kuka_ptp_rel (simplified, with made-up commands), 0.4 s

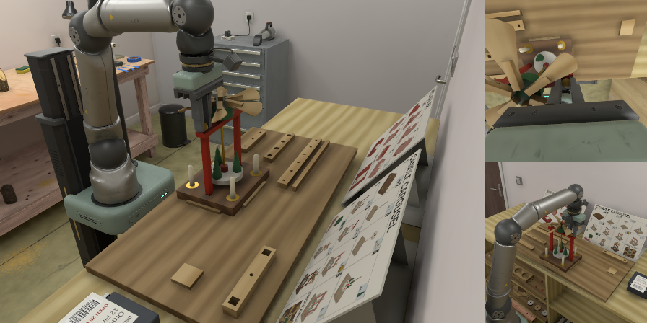R joints 39 10 32 77 -3 95 -8, 479 -93 1078, 0 3 -100, 0 -100 -3, 17. Torso joints 318. Base. Camera 903 -687 1381, -42 77 -48, 88 48 -1

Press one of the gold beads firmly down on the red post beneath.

PTP_REL {A1 -0.22, A2 0.02, A3 0.08, A4 0.03, A5 -0.02, A6 -0.04, A7 0.30}
GRIP(0.4)
